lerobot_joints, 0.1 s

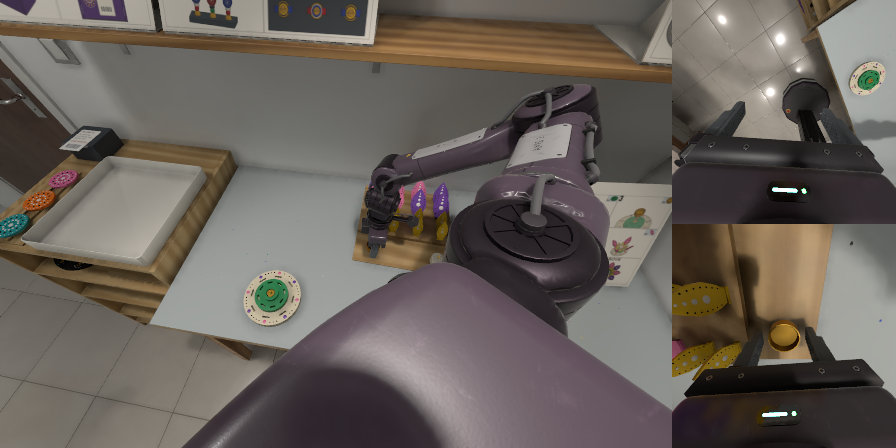R joints 78 84 -119 103 -50 -10 -113, 324 -437 28, 0 0 -100, -63 78 0, 60. L joints -19 137 34 112 -76 43 140, 427 278 422, 0 0 -100, 0 -100 0, 110. Torso joints 814. Base. Head -45 54. Camera 106 -53 716, 42 -42 -81, -71 -71 0
{"right_j1.pos": 78.1, "right_j2.pos": 83.9, "right_j3.pos": -118.6, "right_j4.pos": 103.2, "right_j5.pos": -50.2, "right_j6.pos": -9.7, "right_j7.pos": -112.9, "right_grip.pos": 55, "left_j1.pos": -19.1, "left_j2.pos": 137.4, "left_j3.pos": 34.3, "left_j4.pos": 112.2, "left_j5.pos": -75.7, "left_j6.pos": 42.7, "left_j7.pos": 140.4, "left_grip.pos": 100, "t1.pos": 813.6, "forward.pos": 0.0, "left.pos": 0.0, "turn_left.pos": 0.0, "pan.pos": -45.0, "tilt.pos": 53.5}

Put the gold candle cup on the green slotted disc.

{"right_j1.pos": 78.1, "right_j2.pos": 83.9, "right_j3.pos": -118.6, "right_j4.pos": 103.3, "right_j5.pos": -50.2, "right_j6.pos": -9.8, "right_j7.pos": -112.9, "right_grip.pos": 20, "left_j1.pos": -19.1, "left_j2.pos": 137.5, "left_j3.pos": 34.3, "left_j4.pos": 112.2, "left_j5.pos": -75.7, "left_j6.pos": 42.7, "left_j7.pos": 140.4, "left_grip.pos": 100, "t1.pos": 813.6, "forward.pos": -0.1, "left.pos": -0.2, "turn_left.pos": 0.0, "pan.pos": -45.0, "tilt.pos": 53.5}
